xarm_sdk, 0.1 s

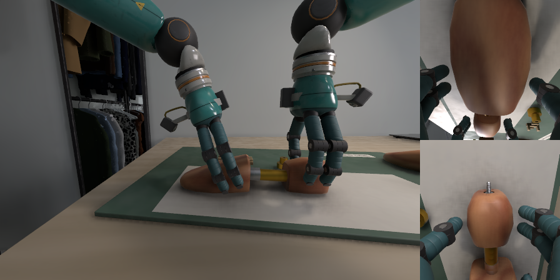R 447 -165 50, -5 1 -100, -99 12 5, 68, tips 0 -43 146, 12 42 147, -12 42 147. L 462 -35 42, -6 -39 -92, 99 -12 -2, 97, tips 0 58 145, 12 -57 147, -12 -56 146. Base. Head 0 10. Camera 183 0 144, 98 0 -18, 0 -100 0
right.set_servo_cartesian([447.2, -165.2, 50.2, 177.0, 0.0, -97.2])
right.set_gripper_position(455)
right.move_thumb(0.0, -42.8, 145.6)
right.move_index(11.5, 42.1, 146.5)
right.move_middle(-11.5, 41.7, 146.7)
left.set_servo_cartesian([461.6, -35.2, 42.0, -178.9, 23.2, 83.8])
left.set_gripper_position(656)
left.move_thumb(0.0, 57.7, 145.4)
left.move_index(11.5, -56.9, 146.7)
left.move_middle(-11.5, -56.5, 146.2)
base.move(0.0, 0.0, 0.0)
head.move(0.0, 10.1)

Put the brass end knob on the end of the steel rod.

right.set_servo_cartesian([447.2, -170.2, 75.2, 177.0, 0.0, -97.2])
right.set_gripper_position(459)
right.move_thumb(0.0, -43.0, 145.6)
right.move_index(11.5, 42.5, 146.5)
right.move_middle(-11.5, 42.4, 146.6)
left.set_servo_cartesian([462.6, -29.2, 67.0, -178.9, 23.2, 83.7])
left.set_gripper_position(657)
left.move_thumb(0.0, 58.4, 145.0)
left.move_index(11.5, -56.8, 146.8)
left.move_middle(-11.5, -57.1, 146.0)
base.move(0.1, 0.0, 0.0)
head.move(-0.1, 10.1)
